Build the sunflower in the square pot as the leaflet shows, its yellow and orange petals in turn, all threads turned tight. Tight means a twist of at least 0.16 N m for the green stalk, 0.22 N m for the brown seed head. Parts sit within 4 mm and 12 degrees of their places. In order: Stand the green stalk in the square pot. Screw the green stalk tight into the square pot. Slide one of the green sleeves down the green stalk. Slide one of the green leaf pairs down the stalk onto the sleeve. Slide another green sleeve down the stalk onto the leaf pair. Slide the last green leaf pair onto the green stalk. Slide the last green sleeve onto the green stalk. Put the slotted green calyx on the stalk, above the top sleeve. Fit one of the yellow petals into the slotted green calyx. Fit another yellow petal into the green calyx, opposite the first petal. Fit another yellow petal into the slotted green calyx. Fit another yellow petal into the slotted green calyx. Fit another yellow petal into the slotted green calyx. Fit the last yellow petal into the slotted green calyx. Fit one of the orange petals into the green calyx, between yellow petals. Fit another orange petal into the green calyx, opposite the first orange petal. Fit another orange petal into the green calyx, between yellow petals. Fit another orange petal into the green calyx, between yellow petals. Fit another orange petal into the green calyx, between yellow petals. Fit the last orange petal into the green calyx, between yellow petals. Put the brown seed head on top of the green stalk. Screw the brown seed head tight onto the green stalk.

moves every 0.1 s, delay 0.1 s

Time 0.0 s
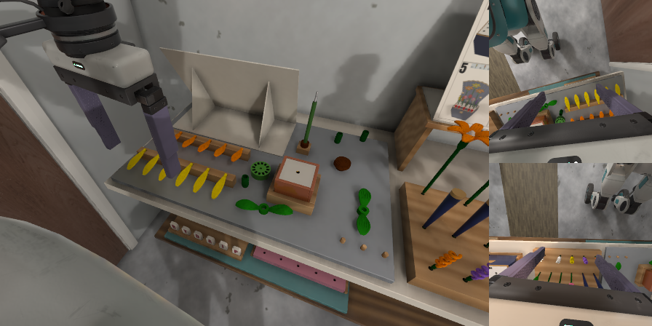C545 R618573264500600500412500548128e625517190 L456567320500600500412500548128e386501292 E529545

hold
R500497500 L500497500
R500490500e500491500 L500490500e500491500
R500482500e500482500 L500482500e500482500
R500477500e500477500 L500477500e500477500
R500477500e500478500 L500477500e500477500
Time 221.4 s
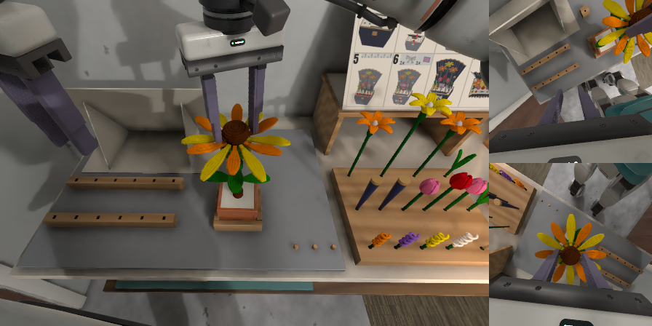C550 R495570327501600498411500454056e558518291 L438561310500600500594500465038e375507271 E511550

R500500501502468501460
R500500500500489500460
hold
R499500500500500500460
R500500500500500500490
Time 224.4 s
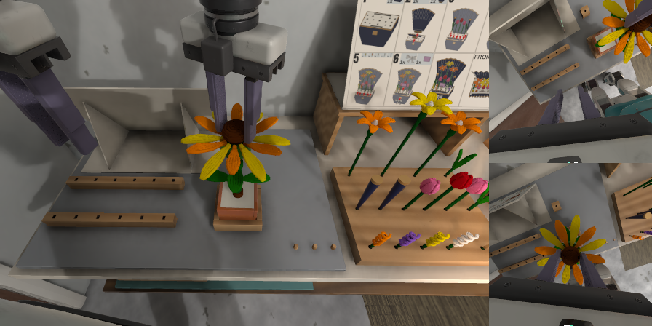C550 R495570327500600500581500442047e559503286 L438560310500600500594500465038e375507271 E511550

R500500500500555500500
R500500500500555500500
R500500500500555500500
R500500500500552500500e493487493
R500500501500533500500
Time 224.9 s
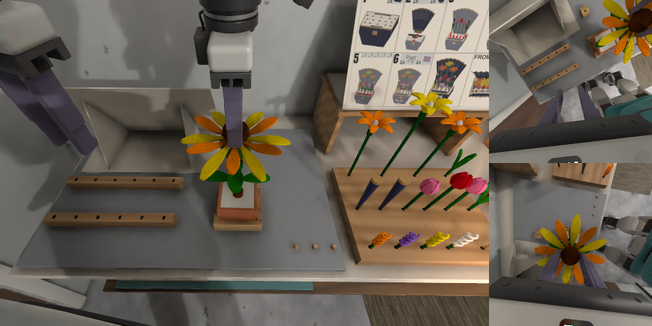C550 R495570327500600500501500400047e557498284 L438560310500600500594500465038e375507271 E511550

hold
R500500500
R500500500500500500500
R500500500500500500510
R500500500500500500509
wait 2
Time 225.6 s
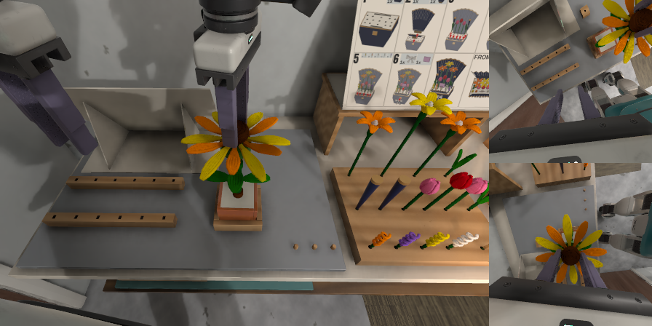C550 R495570327500600500472500404047e555496283 L438561310500600500594500465038e375507271 E511550

hold
hold
R500500500500496500500
R500500500500477500500
R500500500500456500500
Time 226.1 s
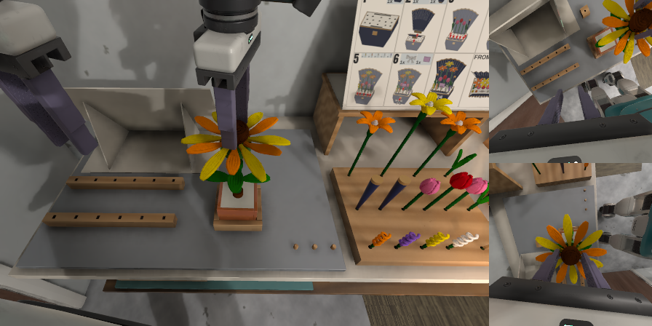C550 R495570327500600500474500403056e555496283 L438561310500600500594500465038e375507271 E511550

R500500500500446500500
R500500500500445500500
R500500501500445500500
R500500501500445500500
R500500500500445500500
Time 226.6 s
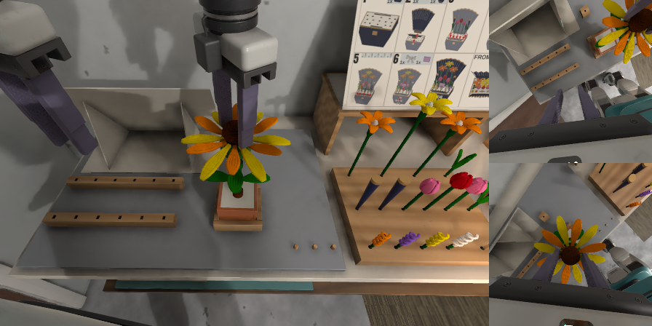C550 R495570327500600500563500423056e558501286 L438561310500600500594500465038e375507271 E511550

R500500500500444500500
R500500500500444500500
R500500500500445500500
R500501500500445500500
R500500500500445500500
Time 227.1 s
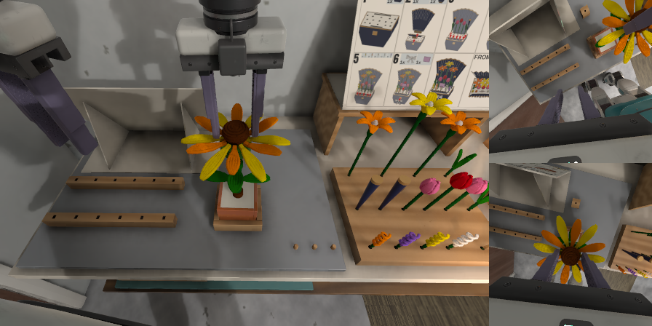C550 R495570327500600500599500516056e559507288 L438561310500600500594500465038e375507271 E511550

R500500500500444500500
R500500500500444500500
R500500500500445500500
R500500500500445500500
R500500500500445500500
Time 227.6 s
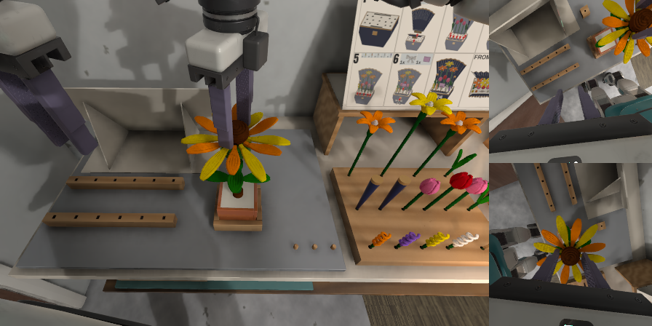C550 R495570327500600500545500589056e560511289 L438561310500600500594500465038e375507271 E511550

R500501500500445500500
R500501500500444500500
R500500500500444500500
R500500500500445500500
R500500500500445500500
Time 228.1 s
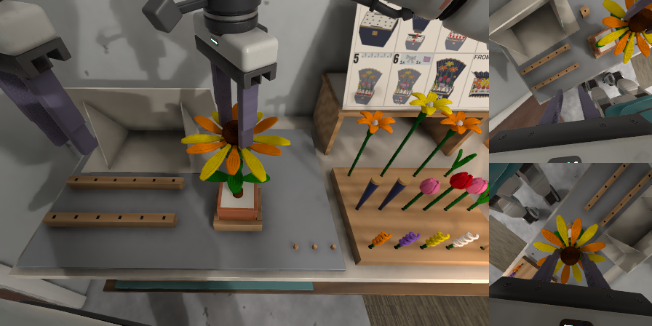C550 R495570327500600500437500577056e560515291 L438561310500600500594500465038e375507271 E511550

R500500500500445499500
R500500500500444499500
R500500500500444500500
R500500500500445500500
R500500500500445500500
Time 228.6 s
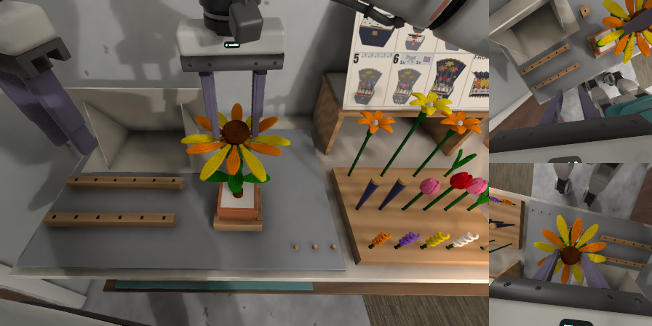C550 R495570327500600500401500484056e560517291 L438561310500600500594500465038e375507271 E511550

R500500500500448499460
R500500500500468499460
R499500500500489500460
R500500500500498500460
R500500500500504500490
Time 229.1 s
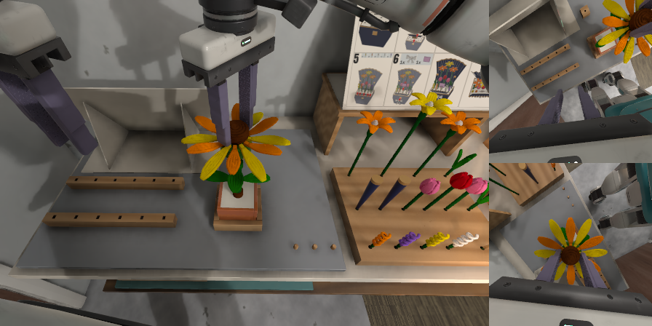C550 R495570327500600500435500424047e559519292 L438561310500600500594500465038e375507271 E511550

R500500500500524500490
R500500500500544500490e502494498
R500500500500554500500
R500500500500555500500
R500500500500555500500
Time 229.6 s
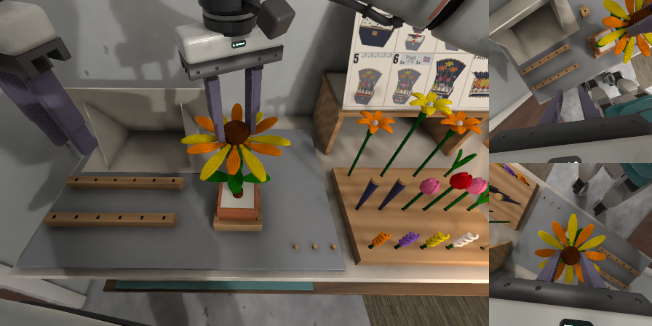C550 R495570327500600500405500469047e559517291 L438561310500600500594500465038e375507271 E511550

R500500500500556500500
R500500500500556500500
R500500500501555500500
R500500500501555500500
R500500500500556500500
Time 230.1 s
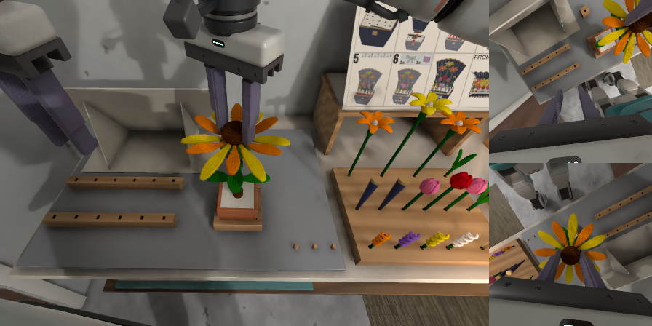C550 R495570327500600500425500566047e560514291 L438561310500600500594500465038e375507271 E511550

R500500500500556500500
R500500500501555500500
R500500500501555500500
R500500501500556500500e499491497
R500500501500556500500
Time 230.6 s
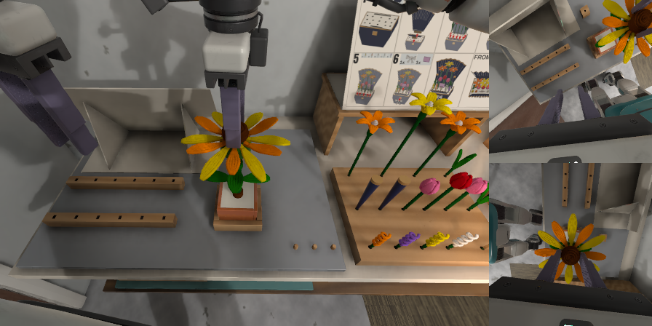C550 R495570327500600500520500598047e560512290 L438561310500600500594500465038e375507271 E511550

R500500500501556500500
R500500500500555500500
R500500501500555500500
R500500500500556499500
R500500500500556500500
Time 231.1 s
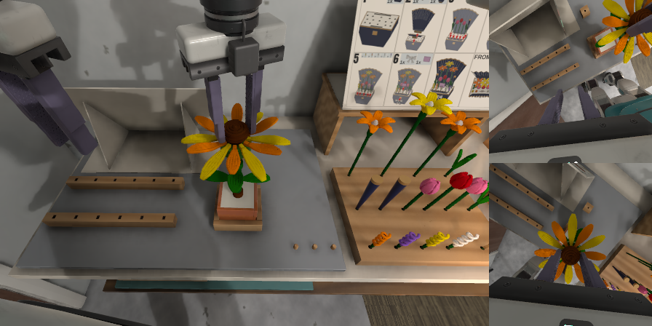C550 R495570327500600500595500532047e560507288 L438560310500600500594500465038e375507271 E511550

R500500501500555500500
R500500501500555500500
R500500500500556500500
R500500500500556500500e495488495
R500500500500555500500
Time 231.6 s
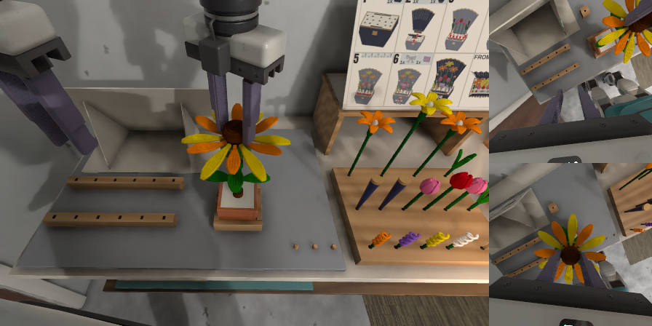C550 R495570327500600500581500442047e559503286 L438560310500600500594500465038e375507271 E511550

R500500500500555500500
R500500500500555500500
R500500500500552500500
R500500500500533500500
hold
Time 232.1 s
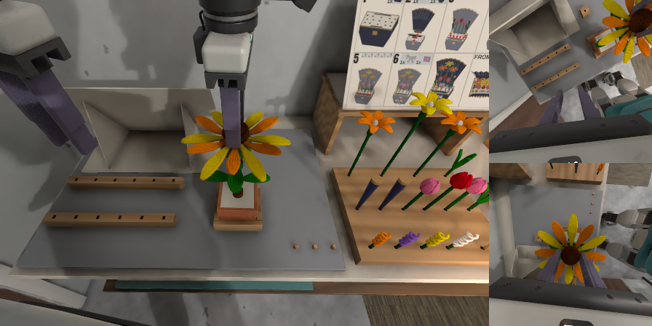C550 R495570327500600500482500402047e556497283 L438560310500600500594500465038e375507271 E511550

hold
hold
R500500500500500500510
R500500500500500500509
hold
hold
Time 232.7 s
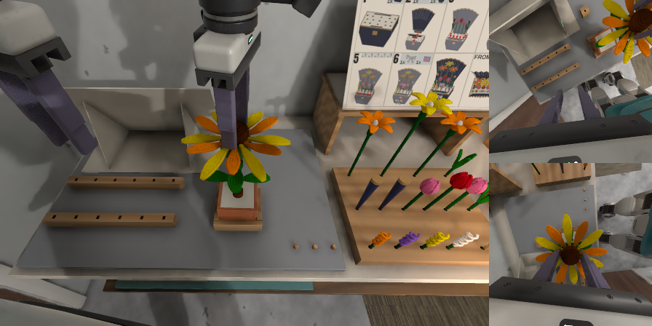C550 R495570327500600500472500404057e556497283 L438560310500600500594500465038e375507271 E511550

R500500500500487500500
R500500500500465500500
R500500500500450500500
R500500500500445500500
R500500500500445500500
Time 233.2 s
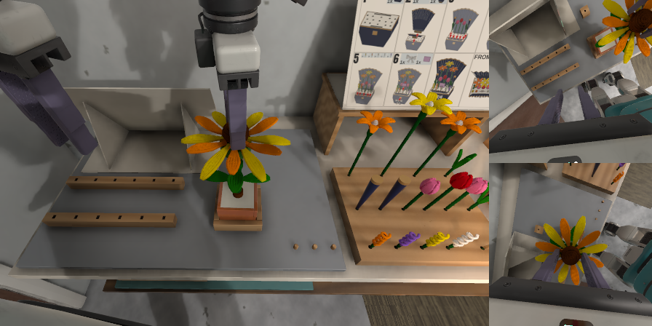C550 R495570327500600500526500404056e557499284 L438560310500600500594500465038e375507271 E511550

R500501500500445500500
R500501501500445500500
R500500500500444500500
R500500500500444500500
R500500500500445500500
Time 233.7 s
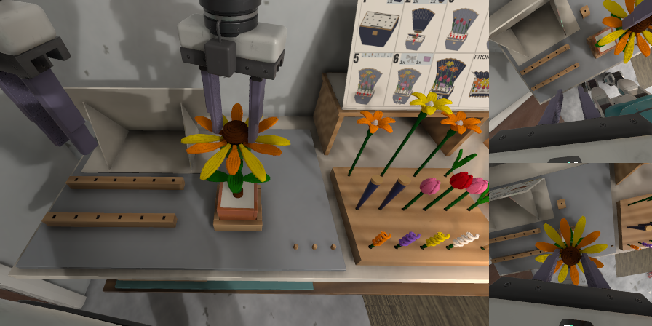C550 R495570327500600500597500475056e559505287 L438560310500600500594500465038e375507271 E511550

R500500500500445500500
R500500500500445500500
R500500500500445500500
R500500500500444500500
R500500500500444500500
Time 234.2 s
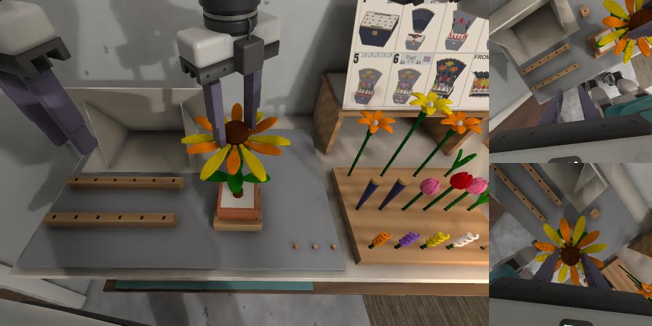C550 R495570327500600500570500571056e559510289 L438560310500600500594500465038e375507271 E511550

R500500500500445500500e501503501
R500500500500445500500
R500500500500445500500
R500501500500445500500
R500500500500444500500
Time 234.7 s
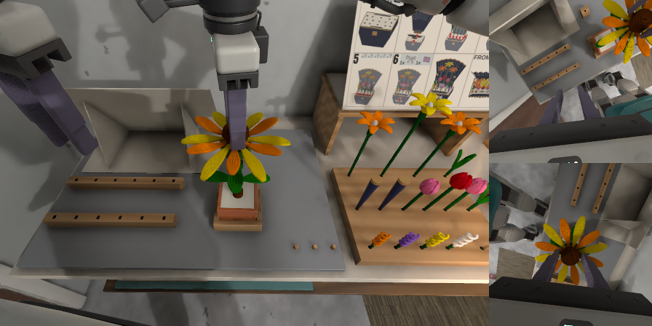C550 R495571327500600500474500597056e560513290 L438561310500600500594500465038e375507271 E511550

R500500500500444500500
R500500500500445500500
R500500500500445500500
R500500500500445500500
R500500500500444500500
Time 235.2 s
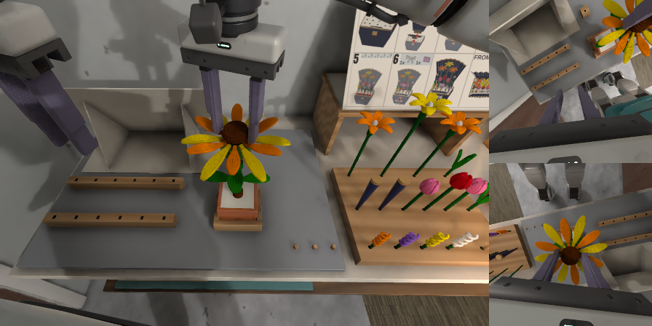C550 R495571327500600500403500526056e560516291 L438561310500600500594500465038e375507271 E511550

R500500500500444499500
R500500500500445499500
R500500500500445500500
R500500500500457500460
R500500500500479500460
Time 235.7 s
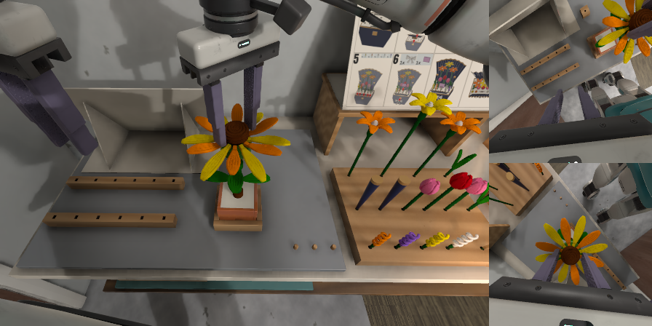C550 R495571327500600500423500437056e560518292 L438561310500600500594500465038e375507271 E511550

R500500500500495500460
R500500500500500500460
R500500500500500500490
R500500500500500500490
R500500500500513500490
R500500500500535500500
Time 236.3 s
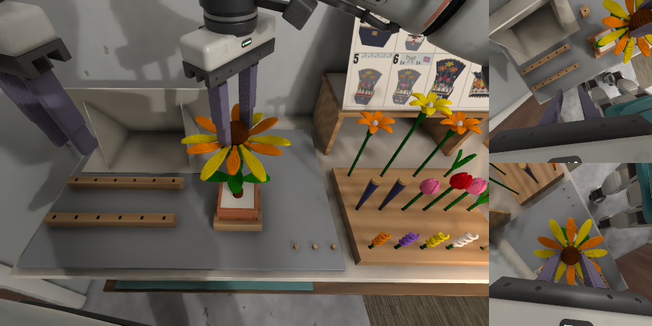C550 R495571327500600500434500425047e560519292 L438561310500600500594500465038e375507271 E511550

R500500500500550500500
R500500500500555500500
R500500500500556500500
R500500500500556500500
R500500500500555500500
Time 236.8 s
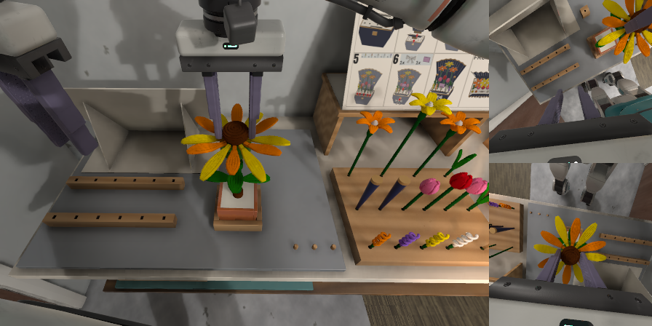C550 R495571327500600500401500510047e560517291 L438561310500600500594500465038e375507271 E511550

R500500500500555500500e500492498
R500500500500556500500
R500500500500556500500
R500500500500555500500
R500500500500555500500
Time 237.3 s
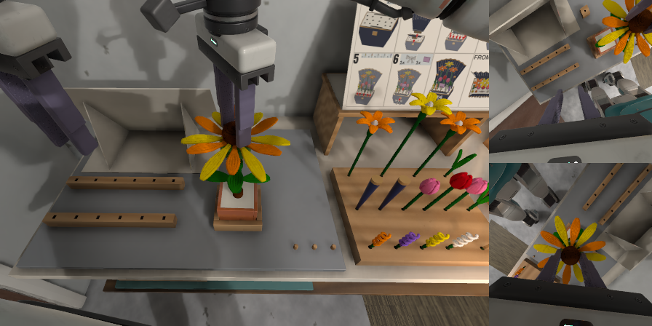C550 R495571327500600500459500591047e560514290 L438561310500600500594500465038e375507271 E511550

R500500500500556500500
R500500500500556500500
R500500500500555500500
R500500500500555500500
R500500500500556500500
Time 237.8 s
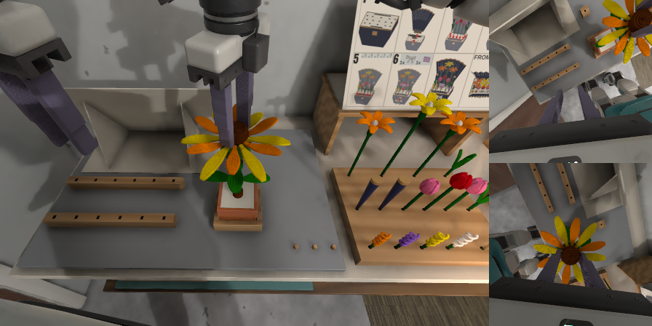C550 R495571327500600500558500581047e560511290 L438561310500600500594500465038e375507271 E511550

R500500500500556500500
R500500500500555500500e498490496
R500500500500555500500
R500500500500556500500
R500500500500556500500
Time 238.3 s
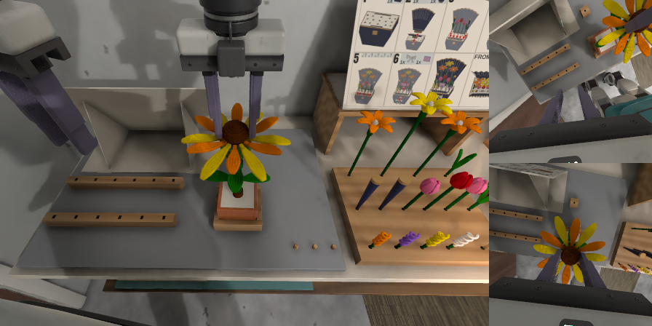C550 R495570327500600500600500490047e559506288 L438560310500600500594500465038e375507271 E511550

R500500501500555500500
R500500501500555500500
R500500500500556500500
R500500500500556500500
R500500500500555500500
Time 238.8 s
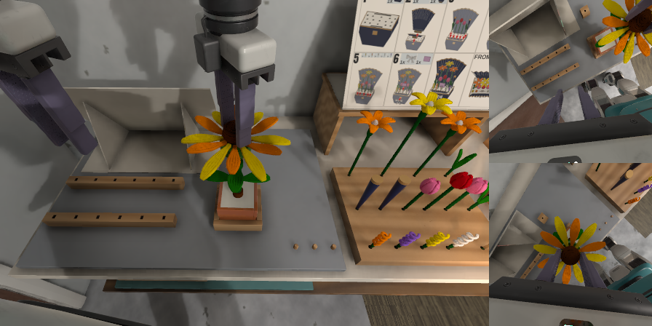C550 R495570327500600500541500409047e558502286 L438560310500600500594500465038e375507271 E511550

R500500500500555500500
R500500500500543500500
R500500500500521500500
hold
hold
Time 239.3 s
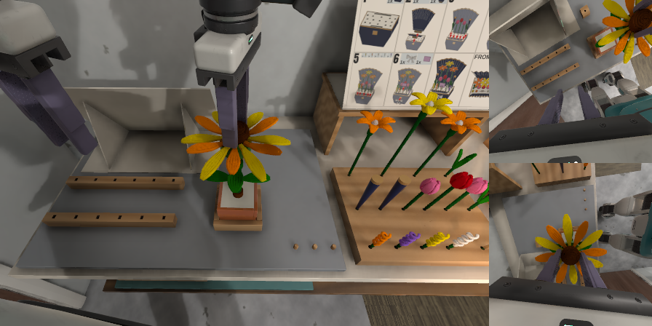C550 R495570327500600500472500404047e556498284 L438560310500600500594500465038e375507271 E511550

R500500500500500500510
hold
hold
hold
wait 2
R500500500500496500500
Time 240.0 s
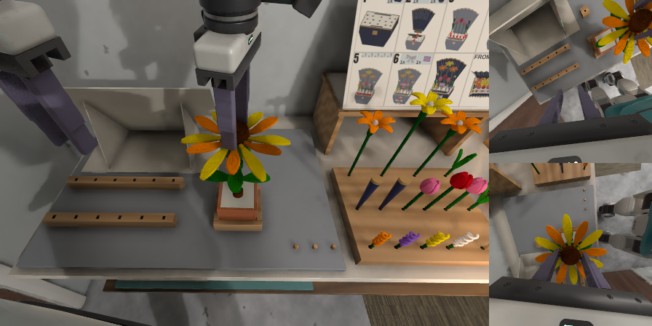C550 R495570327500600500472500404057e556498284 L438560310500600500594500465038e375507271 E511550

R500500500500476500500
R500500500500456500500
R500500501500446500500
R500500501500444500500
R500500500500444500500
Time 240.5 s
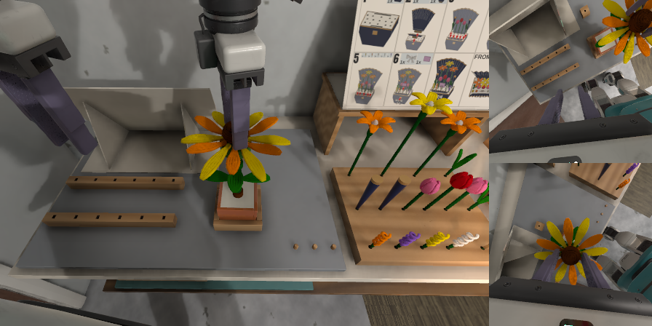C550 R495570327500600500527500404057e558501285 L438560310500600500594500465038e375507271 E511550

R500500500500445500500
R500500500500445500500
R500501500500444500500e502505502
R500500500500444500500
R500500500500444500500
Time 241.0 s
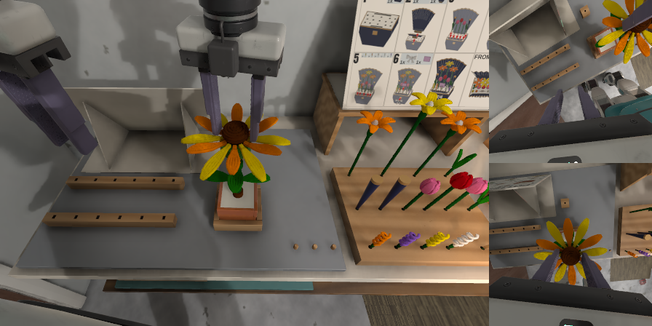C550 R495571327500600500599500486057e559506287 L438560310500600500594500465038e375507271 E511550

R500500500500444500500
R500500500500444500500
R500500500500444501500
R500500500500445500500
R500501500500445500500
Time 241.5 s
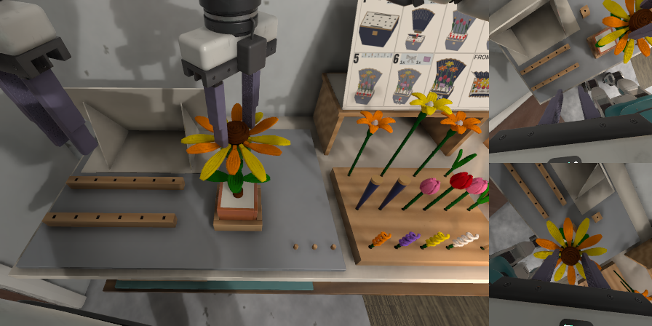C550 R495570327500600500569500573057e560510289 L438561310500600500594500465038e375507271 E511550

R499500500500444500500
R500500500500444500500
R500500500500444500500
R501500500500444500500
R500500500500444500500
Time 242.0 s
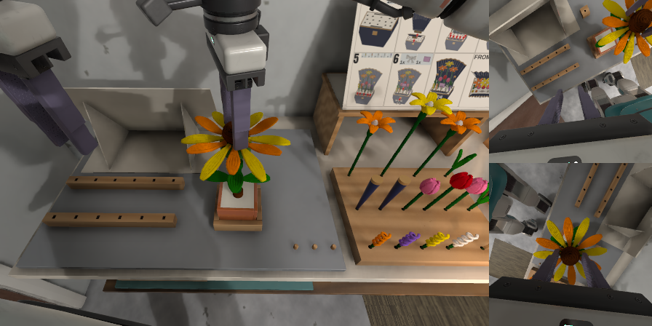C550 R495571327500600500461500592057e560514290 L438560310500600500594500465038e375507271 E511550

R500500500500445500500
R500500500500445500500
R500501499500444499500
R500500500500448499460
R499500500500467500460
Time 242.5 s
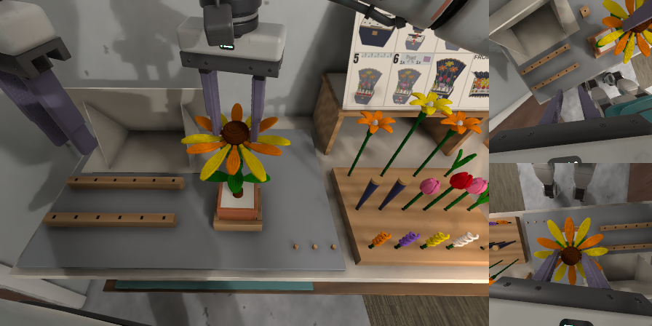C550 R495571327500600500401500513057e560517291 L438560310500600500594500465038e375507271 E511550

R500500500500488500460
R500500500500499500460
R500500500500501500490
R500500500500500500490
R500500500500504500490
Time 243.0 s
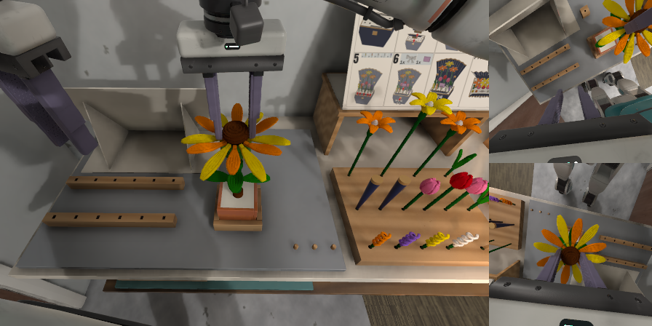C550 R495571327500600500400500493047e560517291 L438560310500600500594500465038e375507271 E511550

R500500500500524500500
R500500500500545500500
R500500500500555500500
R500500500500556500500e500492498
R500500500500556500500
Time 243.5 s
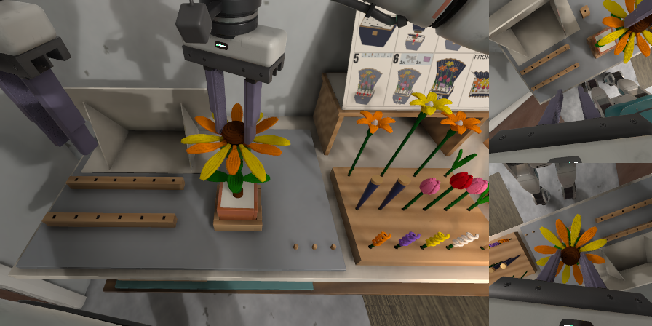C550 R495571327500600500418500557047e560516291 L438560310500600500594500465038e375507271 E511550

R500500500500557500500
R500500500500557500500
R500500500500556500500
R500500500500556500500
R500500500500557500500
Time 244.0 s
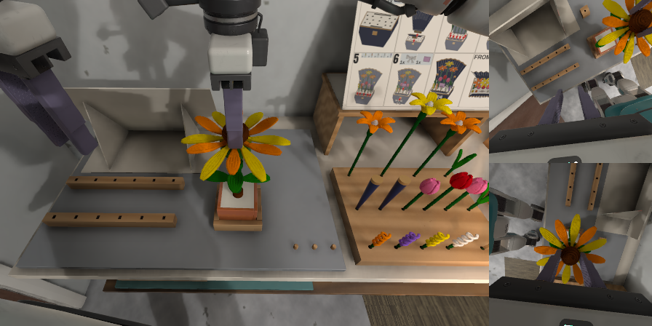C550 R495571327500600500509500600047e560513290 L438561310500600500594500465038e375507271 E511550

R500500500500557500500
R500500500500556500500
R500500500500556500500
R500500501500557500500
R500500500500557500500e499489496
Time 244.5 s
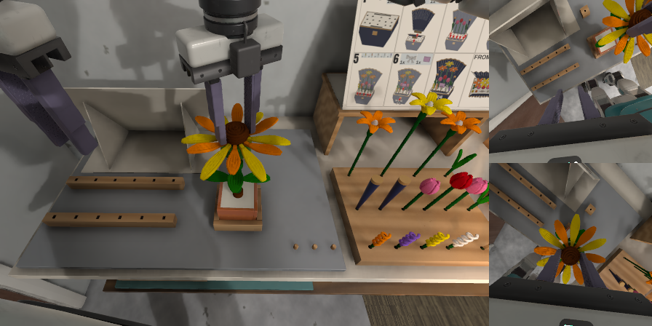C550 R495571327500600500587500550047e560509289 L438561310500600500594500465038e375507271 E511550

R500500500500556500500
R500500501500556500500
R500500501500555500500
R500500500500546500500
R500500500501536500500
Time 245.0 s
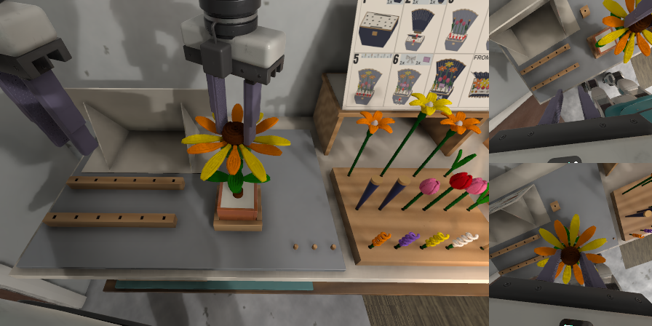C550 R495571327500600500581500441047e559505287 L438561310500600500594500465038e375507271 E511550

R500500501500532500500
R500500501500531500500
R500500500501531500500
R500500501500530500500
R500500501500519500500
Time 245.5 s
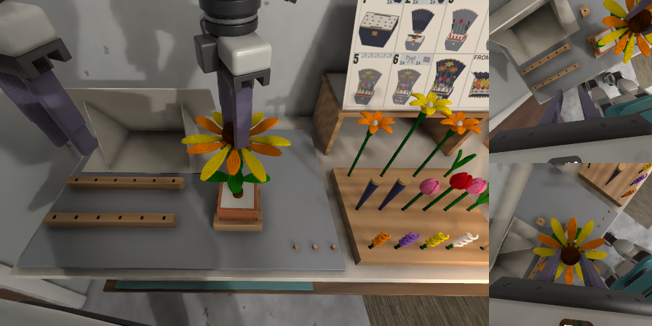C550 R495571327500600500540500408047e558502286 L438561310500600500594500465038e375507271 E511550

R500500500501508500500
hold
hold
R500500501500501500514
hold
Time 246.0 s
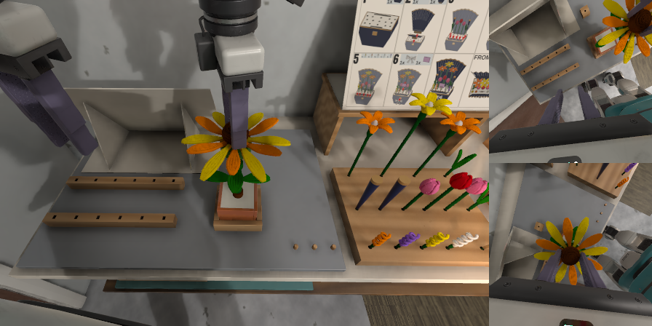C550 R495571327500600500525500403047e558501285 L438561310500600500594500465038e375507271 E511550

hold
hold
hold
hold
R501486499
R503472498
